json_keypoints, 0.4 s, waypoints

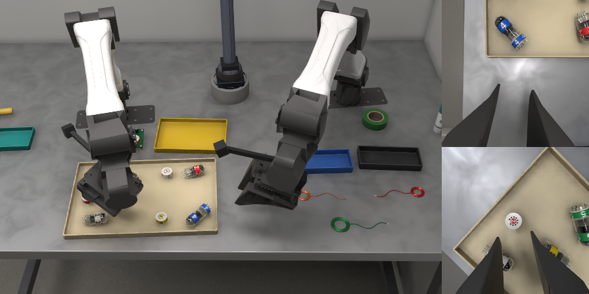R 352 -331 54, -20 -25 -95, -78 63 0, 39. L 418 -21 77, -8 -38 -92, -97 26 -2, 39. Camera 1167 -111 955, -71 5 -70, 9 100 -2
{"right": {"points": [376.6, -301.3, 168.2, 375.2, -349.2, 54.3, 329.6, -312.4, 54.5]}, "left": {"points": [427.5, 24.2, 187.6, 389.3, -13.2, 76.3, 446.1, -28.5, 77.5]}}

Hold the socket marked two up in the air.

{"right": {"points": [369.6, -312.7, 132.9, 366.8, -362.7, 20.0, 321.2, -325.9, 20.0]}, "left": {"points": [427.6, 24.1, 187.7, 389.3, -13.2, 76.3, 446.0, -28.5, 77.4]}}
